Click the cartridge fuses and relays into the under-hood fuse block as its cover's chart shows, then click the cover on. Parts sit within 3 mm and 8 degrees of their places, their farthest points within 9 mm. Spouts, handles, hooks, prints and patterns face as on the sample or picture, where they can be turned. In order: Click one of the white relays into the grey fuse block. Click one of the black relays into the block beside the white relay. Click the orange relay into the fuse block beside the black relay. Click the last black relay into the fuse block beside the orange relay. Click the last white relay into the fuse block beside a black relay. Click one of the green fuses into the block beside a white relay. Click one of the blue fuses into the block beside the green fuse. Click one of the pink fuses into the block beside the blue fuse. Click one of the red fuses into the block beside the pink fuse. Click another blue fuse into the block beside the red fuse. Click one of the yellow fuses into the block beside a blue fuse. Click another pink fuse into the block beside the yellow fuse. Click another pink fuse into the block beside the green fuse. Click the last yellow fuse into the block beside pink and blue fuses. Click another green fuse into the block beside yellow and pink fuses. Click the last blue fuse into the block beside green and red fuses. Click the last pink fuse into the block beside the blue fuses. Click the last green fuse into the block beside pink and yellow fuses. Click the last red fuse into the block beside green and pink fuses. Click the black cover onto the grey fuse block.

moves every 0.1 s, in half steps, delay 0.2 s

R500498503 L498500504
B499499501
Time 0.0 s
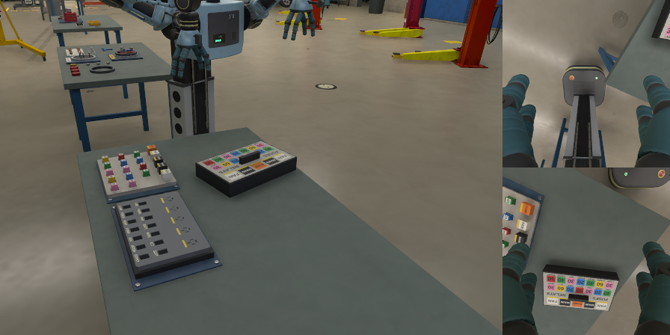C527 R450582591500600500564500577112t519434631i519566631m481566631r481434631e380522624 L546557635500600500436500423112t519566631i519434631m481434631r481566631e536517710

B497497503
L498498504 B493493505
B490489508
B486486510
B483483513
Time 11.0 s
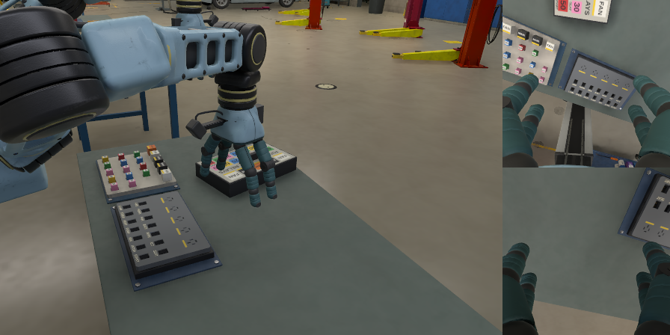C527 R496582396500600500432500573112t519434631i519566631m481566631r481434631e455522331 L462562499497600496578500437091t519553631i519446631m481446631r481554631e387518500

L453564540489466506500t500489500i500511500m500511500r500489500
L451568542488464507500t500489500i500511500m500511500r500489500
L450568543488464507500t500489500i500511500m500511500r500489500
L451568544488466507500t500489500i500511500m500511500r500489500
L451570544488466504500t500490500i500512500m500512500r500488500e459516545
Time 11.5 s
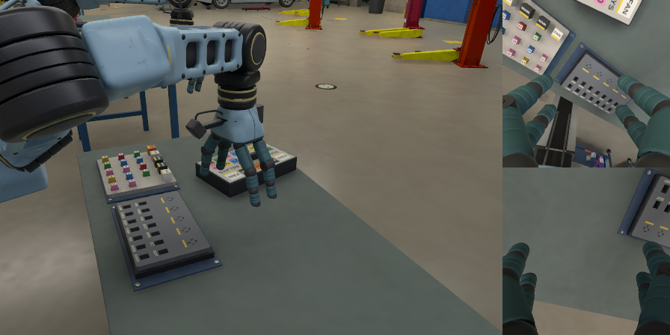C527 R495582396500600500432500573112t519434631i519566631m481566631r481434631e455522331 L453575507494599487591500458059t519536631i519461631m481461631r481539631e379520511

L451570544488466504500t500495500i500505500m500505500r500495500
L451568544487466503500t500496500i500506500m500506500r500494500
L449568546488466502500t500495499i500507499m500507499r500493499
L449568546488466502500t500485496i500522494m500522494r500478494
L449570546488464502500t500500499i500502500m500502500r500498500e452542546
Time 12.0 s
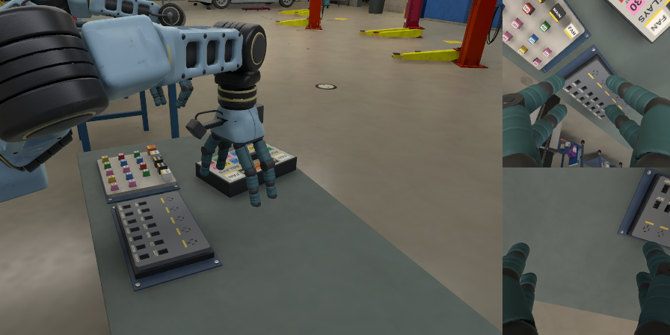C527 R496582396500600500432500573112t519434631i519566631m481566631r481434631e455522331 L444589516496597477598500481037t519526631i519472631m481472631r481528631e370524520

L449570546488464502500t500504501e451548544
L449570546487466500500i500491502m500491502r500509502
L454566545487466500500e448550537
L455562543487466500500e449550533
L459556538487466500500
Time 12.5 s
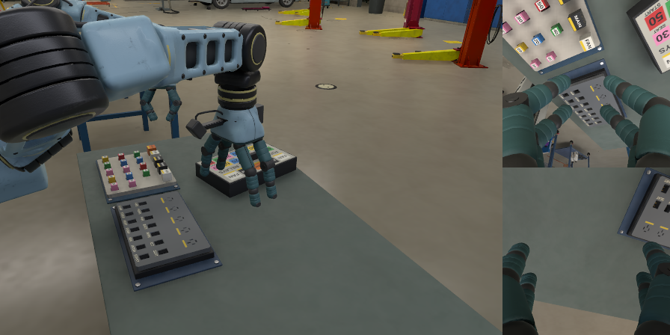C527 R495582396500600500432500573112t519434631i519566631m481566631r481434631e455523331 L435603525502595468600500506034t519526631i519475631m481475631r481525631e360533529

L462552536488466497500
L468544531488466497500
L473538527489464496500
L476530522489464496500
L481524518489466496500
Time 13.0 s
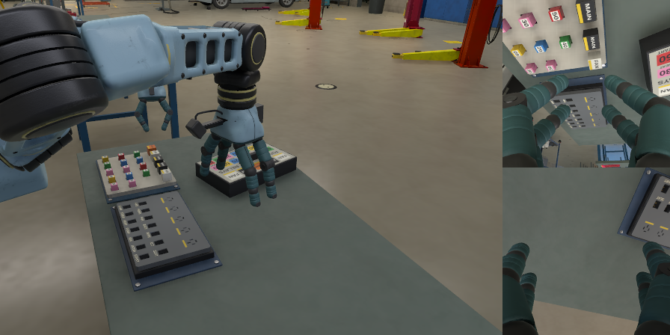C527 R495582396500600500432500573112t519434631i519566631m481566631r481434631e455522331 L428613532511592462596500527035t519526631i519474631m481474631r481526631e352539533

L487514513492476496500
hold
hold
hold
hold
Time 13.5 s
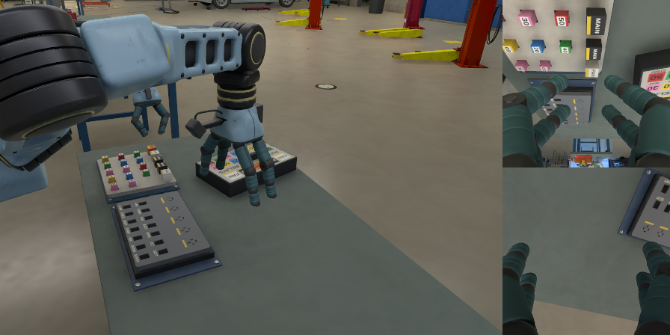C527 R495582396500600500432500573112t519434631i519566631m481566631r481434631e455522331 L426616535520589459590500544035t519526631i519474631m481474631r481526631e346543534

hold
hold
L496498498
hold
L496498498
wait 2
L504510489
L512522477
L524540460
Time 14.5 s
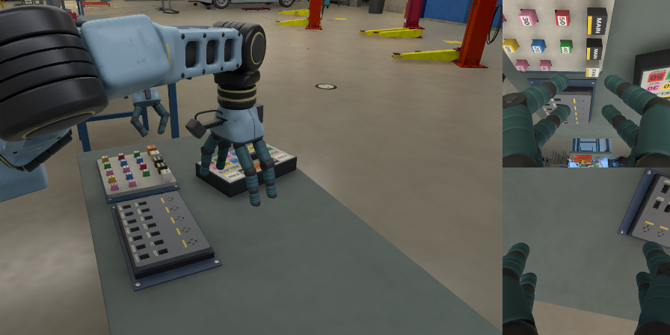C527 R495582396500600500432500573112t519434631i519566631m481566631r481434631e455522331 L426616534520589459590500544035t519526631i519474631m481474631r481526631e345543534

L533552448
L538560439
L538560436
L536558440499502498500
L531550447
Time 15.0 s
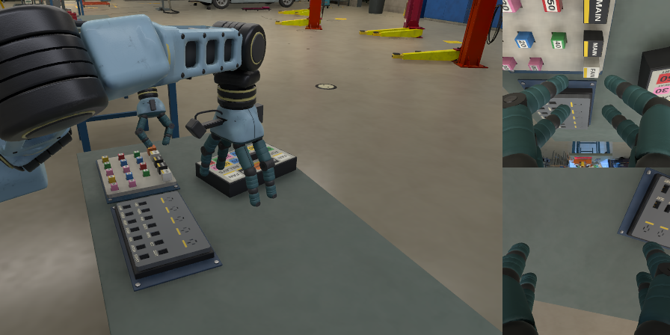C527 R495582396500600500432500573112t519434631i519566631m481566631r481434631e455522331 L431624527520589459590500544035t519526631i519474631m481474631r481526631e351545534

L526542456
L521534465
L512522477
hold
hold
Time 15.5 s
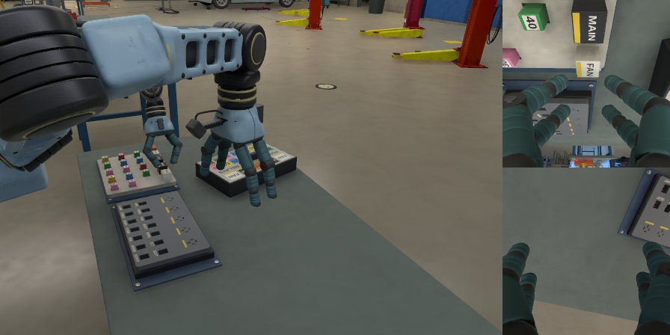C527 R495582396500600500432500573112t519434631i519566631m481566631r481434631e455522331 L438635516519589458590500543035t519526631i519474631m481474631r481526631e360551532

hold
hold
L497508500
L497518500
L497524500
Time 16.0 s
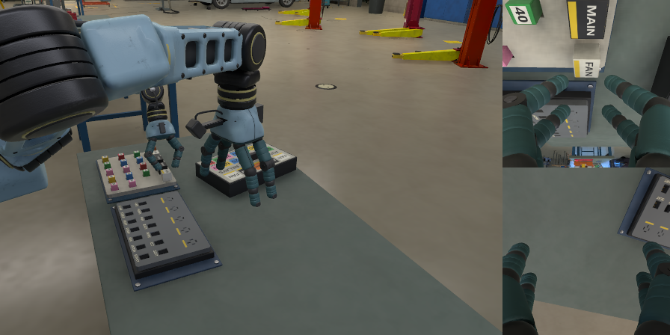C527 R495582396500600500432500573112t519434631i519566631m481566631r481434631e455522331 L439636515520589459590500543035t519526631i519474631m481474631r481526631e360551532

L497524500
L497520500503500500500
L497516500
L497510500
L497504500500500500500
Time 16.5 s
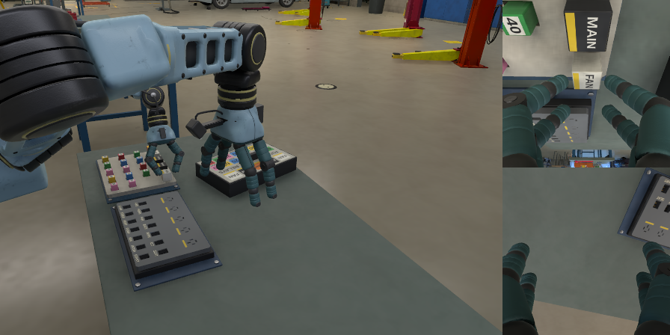C527 R495582396500600500432500573112t519434631i519566631m481566631r481434631e455522331 L438641515519589459590500543035t519526631i519474631m481474631r481526631e361553532

hold
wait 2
Lt500494500i500505500m500505500r500495500
hold
Li500505500m500505500r500495500
Lt500496500i500505500m500505500r500495500
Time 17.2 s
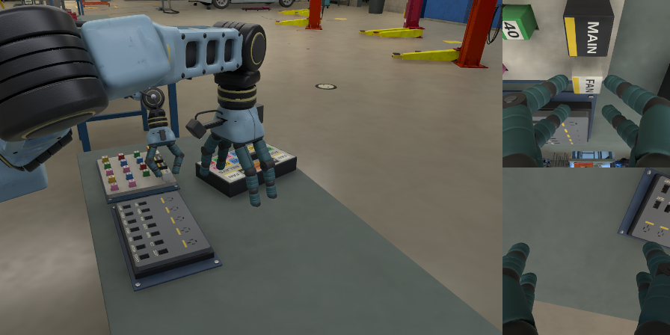C527 R495582396500600500432500573112t519434631i519566631m481566631r481434631e455522331 L438641515519589459590500543031t519523631i519476631m481476631r481524631e362554532

Lt500497499i500504499m500504499r500496499
Lt500492498i500510497m500510497r500490497
Lt500488495i500517493m500515494r500485494
Li500518493m500514494r500486494
L497488500t500487496i500520493m500511496r500489496
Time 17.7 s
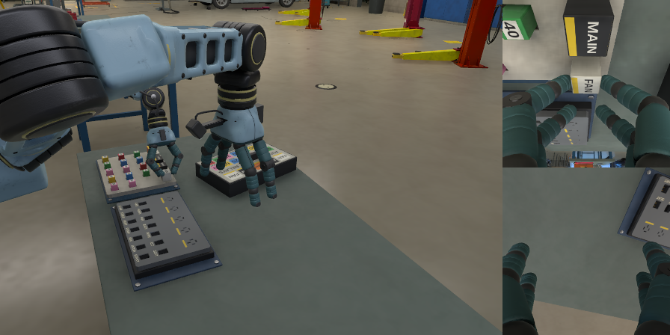C527 R495582396500600500432500573112t519434631i519566631m481566631r481434631e455522331 L438641515519589459590500543024t519520631i519479631m481483630r481517630e362554532

L497468500
L499442496m500504499r500496499
L500416487
L508408463t500489496i500518494m500503499r500497499
L515418426t500490497i500516495m500501500r500499500
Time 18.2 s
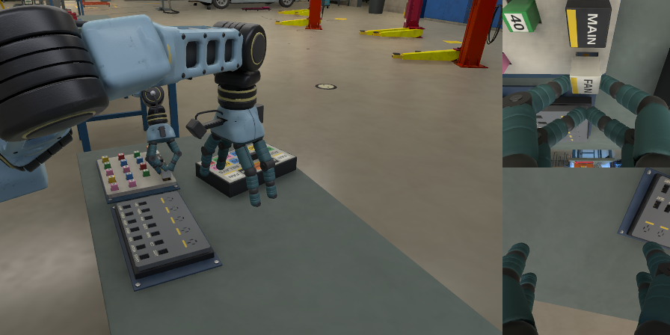C527 R496582396500600500432500573112t519434631i519566631m481566631r481434631e455522331 L438638515519589459590500543022t519518631i519480631m481494627r481506627e360552532

L521442396t500492497i500514495m500499500r500501500
L528468375t500493498i500513496m500498501r500502501e545464477
L528490372t500494498i500511496m500497501r500503501e559474471
L526506376t500493498i500512496m500499501r500502501e563482467
L520522394t500492498i500514496r500499500
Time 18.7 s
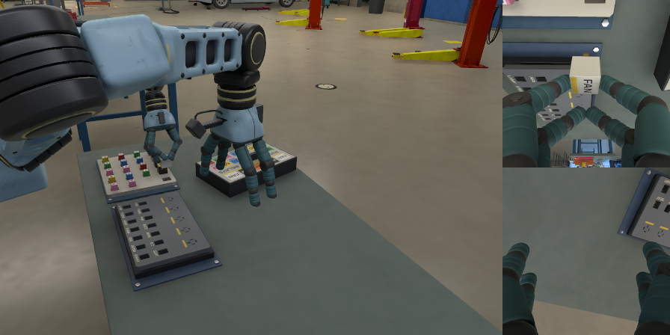C527 R495582396500600500432500573112t519434631i519566631m481566631r481434631e455522331 L442623501519589460590500543023t519519631i519479631m481492627r481508627e362542531

L516538418t500490497i500516495m500503499r500497499
L510546446i500517494m500504498r500496498
L503548472t500491497i500514495m500501499r500499499
L498540488t500493498i500511497m500498501r500503501
Lt500494498i500510497m500496501r500505502
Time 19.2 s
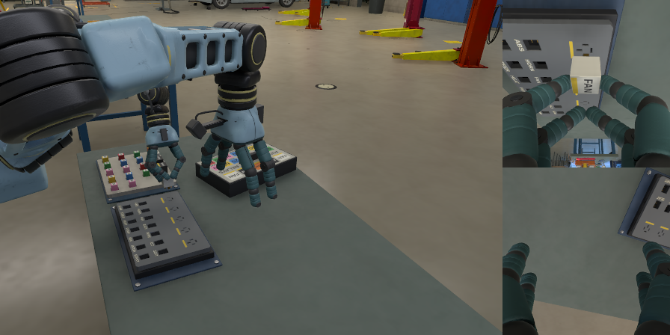C527 R496582396500600500432500573112t519434631i519566631m481566631r481434631e455523331 L447628481519589459590500543023t519519631i519480631m481493627r481507627e374541525

hold
Lr500502501
Lt500492497i500513495m500501499r500498499
Lt500489496i500518493m500506497r500493497
L497500500t500488496i500520492m500508497r500491496
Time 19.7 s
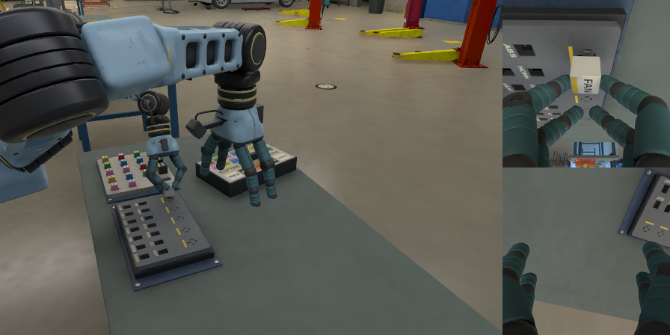C527 R495582396500600500432500573112t519434631i519566631m481566631r481434631e455523331 L448633479519589459590500543023t519519631i519479631m481489628r481511629e376544524

L500502500501502502500
L500504500501502504500t500488496
L500508500i500519493r500497499
L499510498
L497510500t500489497i500517494m500502499r500498499
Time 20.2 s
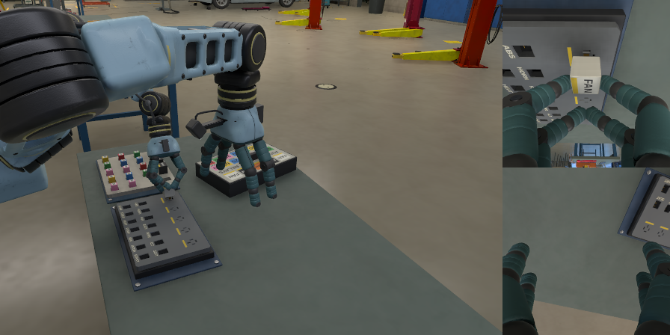C527 R495582396500600500432500573112t519434631i519566631m481566631r481434631e455523331 L448634479518590459591501542022t519519631i519480631m481494627r481506627e376544524

L497508500
L497506500t500490497i500516495m500501500r500499500
Lt500491497i500515495m500499500r500501500
Lt500492498i500513496m500498501
Lt500493498i500512496m500497501r500502501
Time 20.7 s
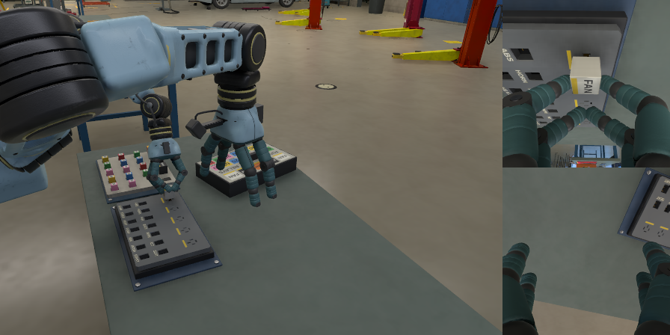C527 R495582396500600500432500573112t519434631i519566631m481566631r481434631e455523331 L448635479517590459591502542022t518519631i519480631m481493627r481507627e377545523

Lm500498501
Lt500492497i500513495m500501500r500501500
L497504500t500483493i500526488m500513493r500488493
L497506500t500472486i500541475m500528481r500473481
L500512500t500466480i500548464m500533473r500467473
L500520500
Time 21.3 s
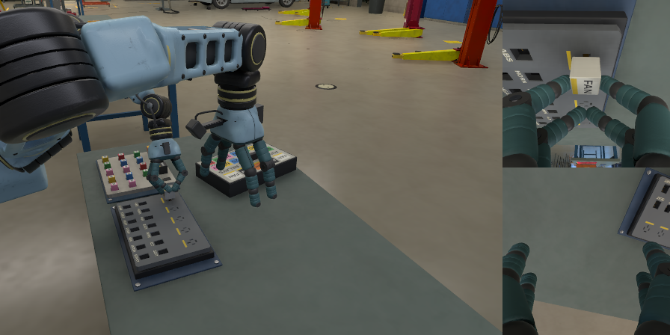C527 R495582396500600500432500573112t519434631i519566631m481566631r481434631e455523331 L448636479517590460591502542021t518518630i519480631m481495626r481506626e377545523

L500526500i500549463r500468474
L500530500
L500530500t501467480i500549464
L498530501500500500500
L497516500
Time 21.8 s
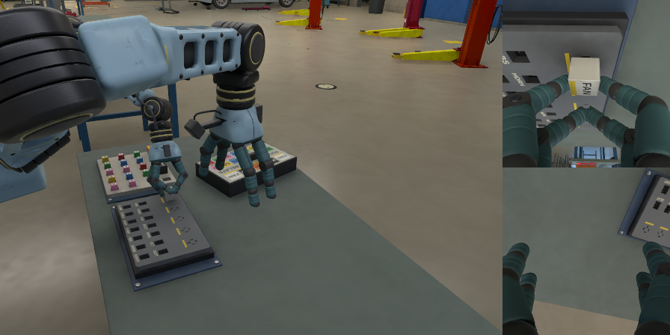C527 R495582396500600500432500573112t519434631i519566631m481566631r481434631e455523331 L448638479517590460591502542020t518516629i519480631m481496626r481505626e379547523

L497504500
L498498501
L498496501
hold
hold
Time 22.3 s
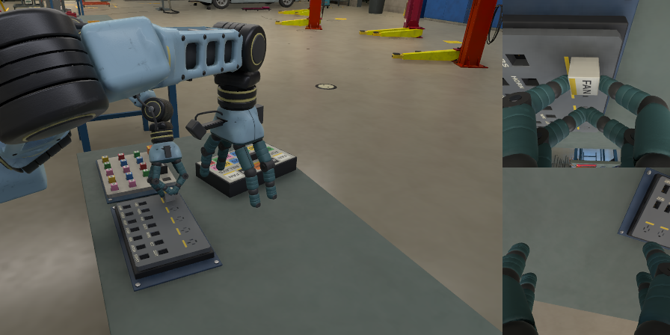C527 R496582396500600500432500573112t519434631i519566631m481566631r481434631e455523331 L448638479516590460591502542020t519516629i519480631m481496626r481505626e379547523

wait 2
Lt499474487i500541476m500525482r500475482
L497498500t500491497i500516495m500509495r500491495
Lt500501500i500499500m500499500r500501500
Lt500503500i500497500m500497500r500503500
L497500500t500505499i500495499m500495500r500504500
Lt500508501i500494500m500487503r500513503
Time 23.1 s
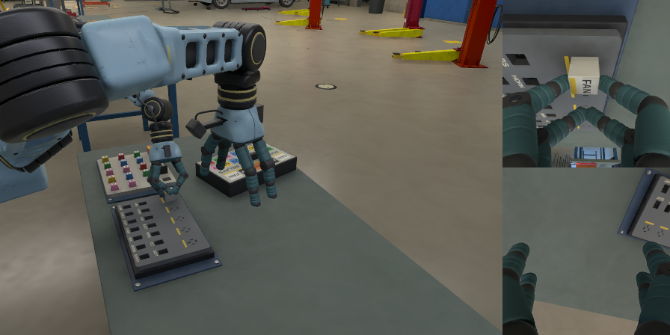C527 R495582396500600500432500573112t519434631i519566631m481566631r481434631e455523331 L448638479517590460591502542023t519518630i519478631m481494626r481506626e378547523

Lm500485504r500514504
Lt500503501i500499500m500486504r500514504
Li500501500m500491502
Lm500494501r500506501
L494498499
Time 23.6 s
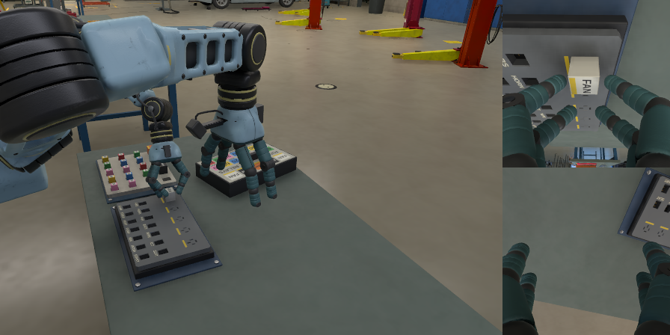C527 R496582396500600500432500573112t519434631i519566631m481566631r481434631e455523331 L448638479517590460591502542037t519526631i519472631m481479630r481521630e378547523

Lt500501500
L494496499
L494480499
L494464505
L487454531
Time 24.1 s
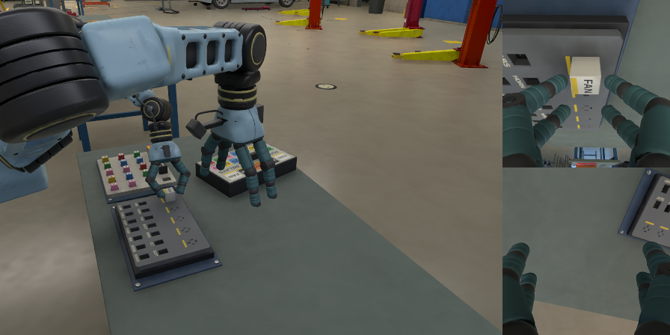C527 R496582396500600500432500573112t519434631i519566631m481566631r481434631e455523331 L448637479517590460591502542036t519526631i519473631m481475631r481525631e378546523

L479458563
L468472595499500498500
L463486614
L459498625499500498500
L459504628
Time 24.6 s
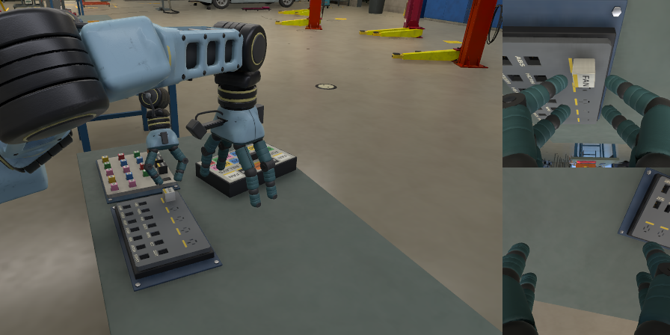C527 R496582396500600500432500573112t519434631i519566631m481566631r481434631e455523331 L445630489518590460591501542037t519526631i519473631m481474631r481525631e368544528

L461510624e452520520
L463514614502498499500e461520516
L468518600500498497500e470518511
L471522585e479526509
L475524568e489526506
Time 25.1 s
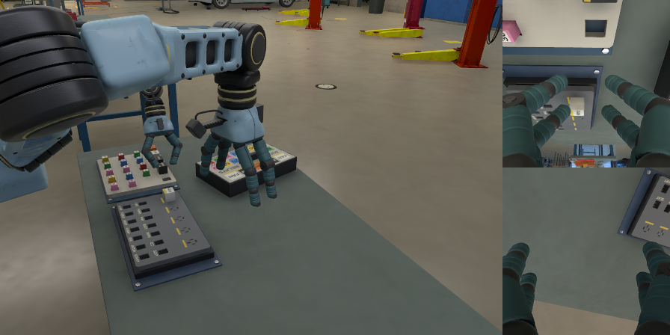C527 R495582396500600500432500573112t519434631i519566631m481566631r481434631e455522331 L437631514519589459590501543037t519526631i519473631m481474631r481525631e357548533

L481524553
L488518533
L493510516
hold
hold
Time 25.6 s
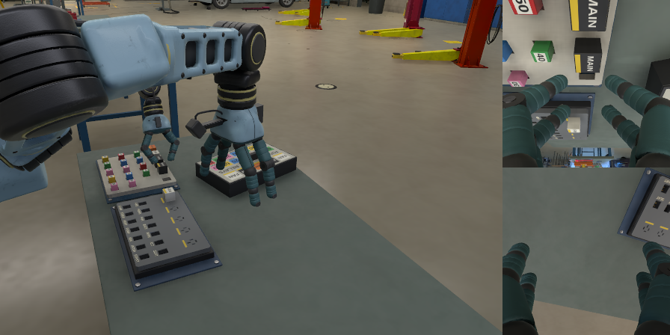C527 R495582396500600500432500573112t519434631i519566631m481566631r481434631e455522331 L433636526519589459590500543037t519526631i519473631m481474631r481525631e356552534

hold
L498506501
L498516501
L498522501
L497524500
L497522500
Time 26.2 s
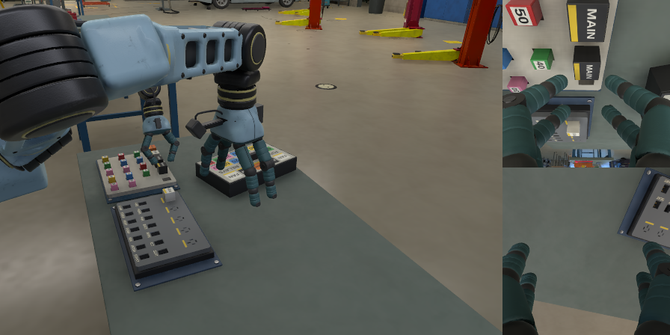C527 R495582396500600500432500573112t519434631i519566631m481566631r481434631e455522331 L433638527519589459590500543037t519526631i519473631m481474631r481525631e356553534

L497516500
L497510500
hold
hold
hold
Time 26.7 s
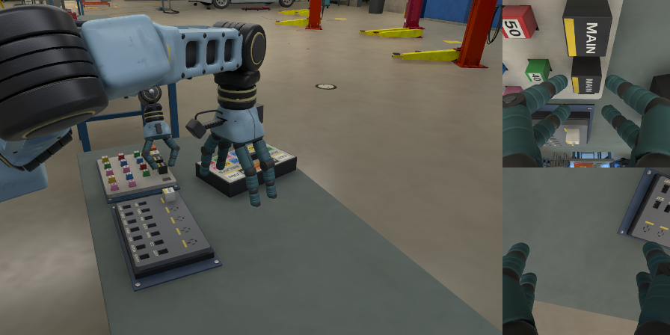C527 R495582396500600500432500573112t519434631i519566631m481566631r481434631e455522331 L433641527519589459590500543037t519526631i519473631m481474631r481525631e357555533

Lt500496500i500505500m500504500r500496500
hold
Lt500496500i500505500
Lt500496500i500505500m500504500r500496500
Lt500496500i500505500m500504500
Lt500496500r500496500
